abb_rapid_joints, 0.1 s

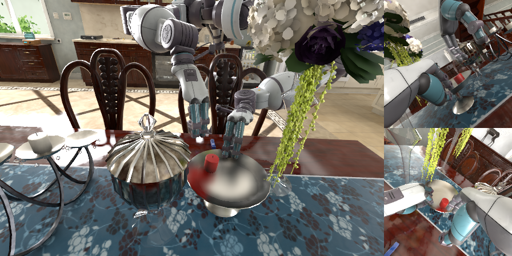R joints 109 -11 -93 66 -105 55 -152, 684 436 179, -10 -3 -99, 57 81 -9, 74, tips 21 11 153, 30 105 155, 6 106 154. L joints 7 67 -10 118 -32 -56 100, 644 547 104, 62 30 -72, -64 -32 -69, 0, tips 23 -47 153, 35 -64 155, 6 -65 153. Torso joints 463. Camera 1070 756 441, -66 -57 -49, -67 74 4
T_ROB_R: MoveAbsJ [108.9,-11.0,-93.5,65.8,-105.1,54.8,-152.4], vmax, fine, tool0;
T_ROB_R: g_MoveTo 74.1;
T_ROB_R: Set_thumb [21.4,10.9,153.2];
T_ROB_R: Set_index [29.7,104.9,154.9];
T_ROB_R: Set_middle [5.9,105.7,154.5];
T_ROB_L: MoveAbsJ [6.7,67.1,-9.7,118.1,-31.6,-55.6,100.1], vmax, fine, tool0;
T_ROB_L: g_MoveTo 0.0;
T_ROB_L: Set_thumb [23.4,-47.0,153.4];
T_ROB_L: Set_index [35.1,-64.1,155.2];
T_ROB_L: Set_middle [6.4,-64.7,153.0];
Set_torso [463.2];

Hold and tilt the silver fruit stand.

T_ROB_R: MoveAbsJ [108.8,-11.0,-93.5,65.8,-105.1,54.8,-152.4], vmax, fine, tool0;
T_ROB_R: g_MoveTo 74.6;
T_ROB_R: Set_thumb [21.6,10.4,153.2];
T_ROB_R: Set_index [29.8,104.5,154.9];
T_ROB_R: Set_middle [5.9,105.9,154.5];
T_ROB_L: MoveAbsJ [7.3,65.9,-11.7,121.5,-32.3,-59.0,98.2], vmax, fine, tool0;
T_ROB_L: Set_thumb [24.7,-74.9,141.7];
T_ROB_L: Set_index [28.3,-43.9,146.0];
T_ROB_L: Set_middle [6.0,-60.1,150.3];
